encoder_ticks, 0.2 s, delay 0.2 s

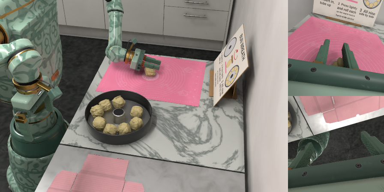R joints 16 115 -4 122 144 -99 58, 343 -418 308, 0 0 -100, 0 -100 0, 110. L joints 68 52 -122 106 -13 -90 -22, 513 303 43, 97 9 -21, 9 -100 0, 30. Torso joints 332. Base. Camera 794 -999 964, -20 74 -64, 97 26 0
2229,3351,2008,3431,3687,925,2702,110,2824,2642,664,3250,1904,1026,1797,30,332,0,0,2048

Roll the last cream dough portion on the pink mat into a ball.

2229,3351,2007,3430,3687,925,2702,110,2826,2647,687,3329,1951,969,1753,30,333,0,0,2048
